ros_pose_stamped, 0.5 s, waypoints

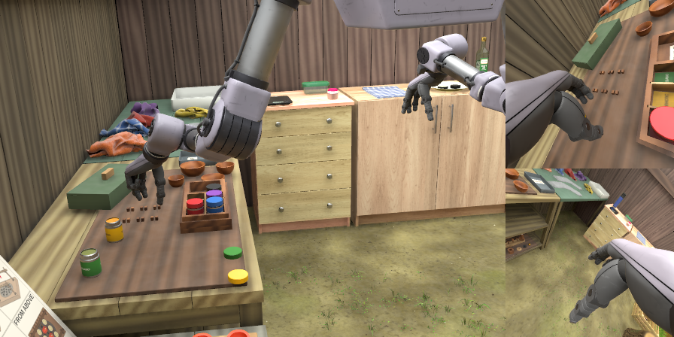R 430 -330 245, 0 0 -100, 100 0 0, 96, tips 15 -12 123, 26 105 124, 5 106 125, -16 106 122, -40 102 103. L 431 485 116, 1 0 -100, -85 -52 -1, 55, tips 15 -12 124, 24 -82 125, 5 -82 125, -11 -40 66, -27 -38 59. Base. Camera -873 622 600, 90 -29 -31, -32 -95 -5
right_pose: {position: {x: 0.4300, y: -0.3302, z: 0.2449}, orientation: {x: 0.708, y: 0.706, z: 0.001, w: 0.001}}
right_gripper: {position: 0.0960}
right_thumb: {thumb_x: 0.0150, thumb_y: -0.0121, thumb_z: 0.1231}
right_index: {index_x: 0.0259, index_y: 0.1054, index_z: 0.1244}
right_middle: {middle_x: 0.0050, middle_y: 0.1063, middle_z: 0.1253}
right_ring: {ring_x: -0.0161, ring_y: 0.1062, ring_z: 0.1217}
right_little: {little_x: -0.0397, little_y: 0.1020, little_z: 0.1032}
left_pose: {position: {x: 0.4309, y: 0.4849, z: 0.1155}, orientation: {x: -0.872, y: 0.489, z: -0.005, w: 0.002}}
left_gripper: {position: 0.0549}
left_thumb: {thumb_x: 0.0146, thumb_y: -0.0118, thumb_z: 0.1242}
left_index: {index_x: 0.0236, index_y: -0.0815, index_z: 0.1249}
left_middle: {middle_x: 0.0050, middle_y: -0.0818, middle_z: 0.1249}
left_ring: {ring_x: -0.0113, ring_y: -0.0403, ring_z: 0.0656}
left_little: {little_x: -0.0271, little_y: -0.0378, little_z: 0.0591}
base: {forward: 0.0000, left: 0.0000, turn_left: 0.000}

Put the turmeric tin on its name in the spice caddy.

right_pose: {position: {x: 0.4299, y: -0.3302, z: 0.2447}, orientation: {x: 0.708, y: 0.706, z: 0.000, w: 0.002}}
right_thumb: {thumb_x: 0.0150, thumb_y: -0.0120, thumb_z: 0.1231}
left_pose: {position: {x: 0.4323, y: 0.5843, z: 0.1047}, orientation: {x: -0.872, y: 0.489, z: -0.001, w: -0.001}}
left_gripper: {position: 0.0550}
left_thumb: {thumb_x: 0.0147, thumb_y: -0.0118, thumb_z: 0.1242}
left_index: {index_x: 0.0233, index_y: -0.0813, index_z: 0.1249}
left_middle: {middle_x: 0.0050, middle_y: -0.0820, middle_z: 0.1249}
left_ring: {ring_x: -0.0115, ring_y: -0.0402, ring_z: 0.0653}
left_little: {little_x: -0.0272, little_y: -0.0379, little_z: 0.0592}
